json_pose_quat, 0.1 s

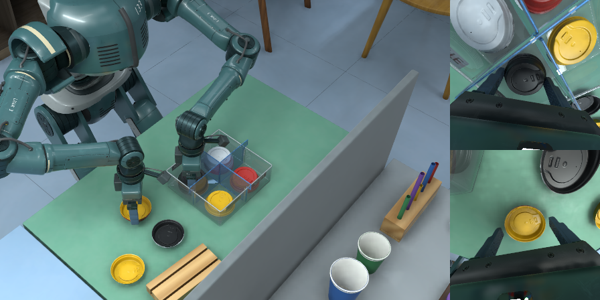R 371 -233 814, 0 -1 -100, 70 -72 0, 95. L 423 -64 814, 0 0 -100, 65 -76 0, 82. Base. Camera 1116 -802 2072, -41 52 -75, 76 65 3
{"right": {"position": [0.371, -0.233, 0.814], "rotation": [0.004, 0.927, 0.376, -0.004], "gripper": 0.095}, "left": {"position": [0.423, -0.064, 0.814], "rotation": [0.000, -0.939, -0.343, 0.000], "gripper": 0.082}, "base": [0.000, 0.000, 0.000]}

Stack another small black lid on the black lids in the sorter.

{"right": {"position": [0.371, -0.233, 0.812], "rotation": [0.004, 0.927, 0.376, -0.003]}, "left": {"position": [0.423, -0.064, 0.809], "rotation": [0.000, -0.939, -0.344, -0.001], "gripper": 0.080}}
